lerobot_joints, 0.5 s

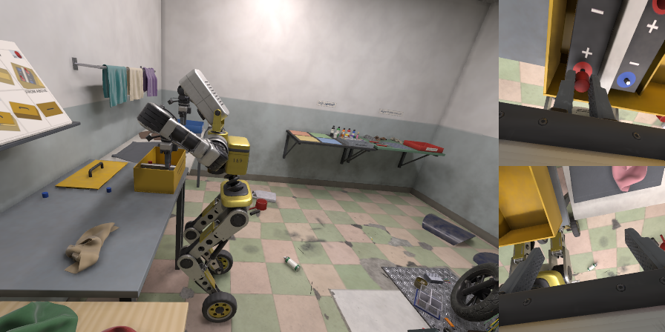R joints 169 76 -126 123 -51 115 -130, 254 -320 1081, 0 0 -100, 0 -100 0, 110. L joints 128 27 -104 128 -59 74 90, 273 59 959, 0 0 -100, -4 -100 0, 19. Torso joints 318. Base. Camera 70 1156 1400, -17 -92 -35, -98 13 13
{"right_j1.pos": 169.1, "right_j2.pos": 75.8, "right_j3.pos": -125.6, "right_j4.pos": 123.0, "right_j5.pos": -51.4, "right_j6.pos": 115.2, "right_j7.pos": -129.8, "right_grip.pos": 100, "left_j1.pos": 128.5, "left_j2.pos": 26.7, "left_j3.pos": -104.3, "left_j4.pos": 127.9, "left_j5.pos": -59.4, "left_j6.pos": 73.7, "left_j7.pos": 89.8, "left_grip.pos": 17, "t1.pos": 317.7, "forward.pos": 0.0, "left.pos": 0.0, "turn_left.pos": 0.0}

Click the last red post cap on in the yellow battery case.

{"right_j1.pos": 169.1, "right_j2.pos": 75.8, "right_j3.pos": -125.6, "right_j4.pos": 123.0, "right_j5.pos": -51.4, "right_j6.pos": 115.1, "right_j7.pos": -129.8, "right_grip.pos": 100, "left_j1.pos": 126.6, "left_j2.pos": 26.1, "left_j3.pos": -106.4, "left_j4.pos": 129.1, "left_j5.pos": -62.7, "left_j6.pos": 71.4, "left_j7.pos": 91.2, "left_grip.pos": 0, "t1.pos": 317.6, "forward.pos": 0.0, "left.pos": 0.0, "turn_left.pos": 0.0}
